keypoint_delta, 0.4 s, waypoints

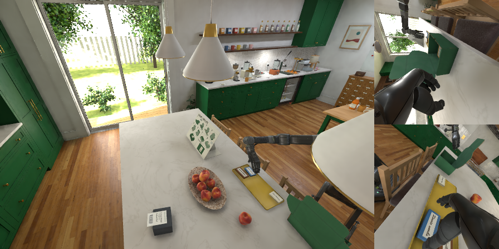R 532 976 910, 0 100 0, 29 0 -96, 96, tips 15 -12 123, 21 105 124, 4 106 125, -13 106 122, -28 105 102. L 815 918 220, -67 69 -27, 37 0 -93, 31, tips 15 -24 125, 21 -70 126, 4 -70 125, -13 -70 122, -27 -72 109. Base. Camera 1042, -1 53 85, 100 1 0

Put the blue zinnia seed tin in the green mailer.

R497548500501500496498500505t500500500i500500500m500500500r500500500l500500500 L500500500t500500500m500500500r500500500l500500500 B500500500
